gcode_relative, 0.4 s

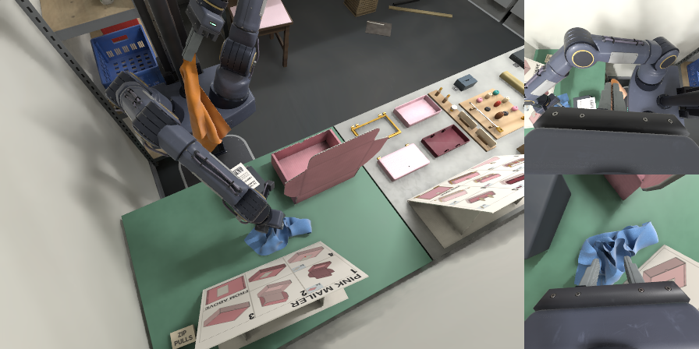R 634 73 890, 7 27 -96, 63 73 25, 45. L 257 14 1298, 8 -64 -76, -99 2 -12, 2. Base. Camera 859 -40 1754, -42 16 -89, 41 91 -3

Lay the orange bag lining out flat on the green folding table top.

T1 G91 G1 X-31.6 Y-24.1 Z36.7 A4.2 B6.8 C0.8 S38.6
T2 G91 G1 X1.0 Y3.8 Z-5.0 A6.6 B-7.2 C-16.3 S4.5
